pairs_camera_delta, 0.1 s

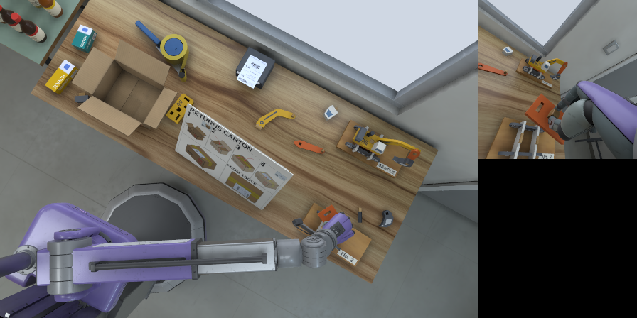R 303 205 1139, 12 18 98, 81 -59 1, 0, tips 17 39 121, 16 65 123, 7 33 70, -8 29 64, -17 31 57. Base. Camera 1416, 1 -10 -99

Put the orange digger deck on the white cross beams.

position x=+18 y=+27 z=+44 rotation rx=+0.5 ry=-4.7 rz=-6.0 thumb thumb_x=+2 thumb_y=+11 thumb_z=-4 index index_x=+2 index_y=-12 index_z=-3 middle middle_x=+0 middle_y=+0 middle_z=+0 ring ring_x=+0 ring_y=+0 ring_z=-2 little little_x=+1 little_y=+0 little_z=+1
